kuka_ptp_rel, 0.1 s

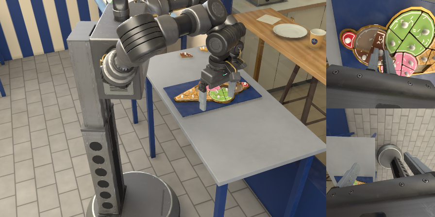R joints 157 45 -136 117 -80 41 -163, 410 -380 1285, 0 0 -100, -77 -64 0, 110. L joints 96 34 -126 91 -57 4 -102, 544 312 915, 0 -1 -100, -93 -37 0, 13. Torso joints 825. Base. Camera 317 -1295 1945, -7 79 -61, 100 7 -3

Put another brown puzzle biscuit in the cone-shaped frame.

R: PTP_REL {A1 -0.03, A2 0.01, A3 -0.04, A4 -0.06, A5 -0.01, A6 -0.02, A7 -0.08}
L: PTP_REL {A1 -0.45, A2 -0.34, A3 -0.11, A4 -0.41, A5 0.12, A6 -0.25, A7 -0.03}
L: GRIP(11.6)
